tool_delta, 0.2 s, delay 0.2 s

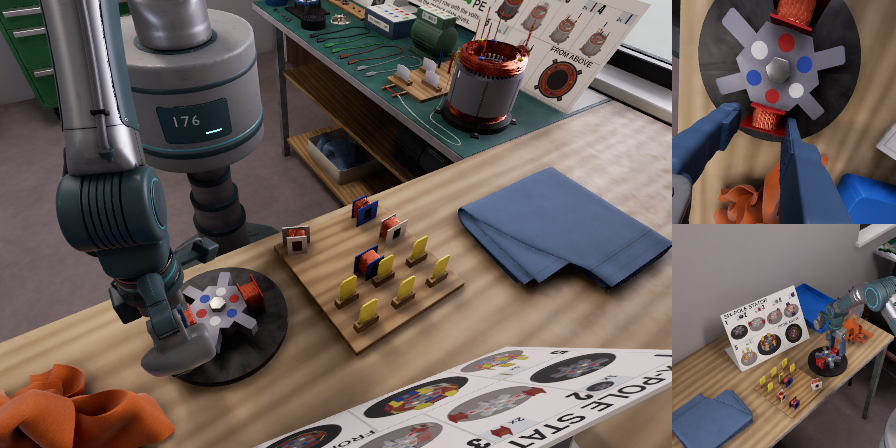R -198 514 277, 0 100 0, 52 0 -85, 52. Camera 1358, 2 71 70, 100 -3 0

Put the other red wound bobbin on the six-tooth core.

R500501477500500500479
